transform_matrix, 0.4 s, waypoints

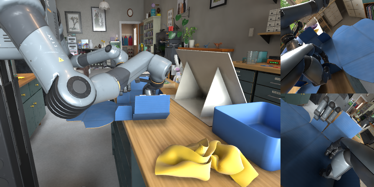R 486 -35 820, 1 2 -100, 6 100 2, 41, tips 17 18 124, 26 76 124, 6 75 125, -15 76 121. L 387 98 845, 0 -9 -100, -1 100 -9, 0, tips 17 -40 108, 25 -62 109, 6 -44 74, -13 -40 67. Base. Camera 250 -754 1096, 25 93 -27, 96 -27 -1
right matrix: -0.998 0.062 0.010 0.486 0.062 0.998 0.018 -0.035 -0.009 0.018 -1.000 0.820; gripper: 0.041; thumb: 0.017 0.018 0.124; index: 0.026 0.076 0.124; middle: 0.006 0.075 0.125; ring: -0.015 0.076 0.121
left matrix: -1.000 -0.008 -0.002 0.387 -0.008 0.996 -0.090 0.098 0.003 -0.090 -0.996 0.845; gripper: 0.000; thumb: 0.017 -0.040 0.108; index: 0.025 -0.062 0.109; middle: 0.006 -0.044 0.074; ring: -0.013 -0.040 0.067
base: 0.000 0.000 0.000

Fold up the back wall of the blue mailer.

right matrix: -0.998 0.060 0.002 0.485 0.060 0.997 0.040 -0.036 0.001 0.040 -0.999 0.805; gripper: 0.040; thumb: 0.017 0.019 0.125
left matrix: -1.000 -0.009 -0.006 0.389 -0.008 0.996 -0.090 0.098 0.006 -0.090 -0.996 0.843; thumb: 0.021 -0.061 0.093; index: 0.023 -0.040 0.095; middle: 0.006 -0.044 0.070; ring: -0.013 -0.040 0.063
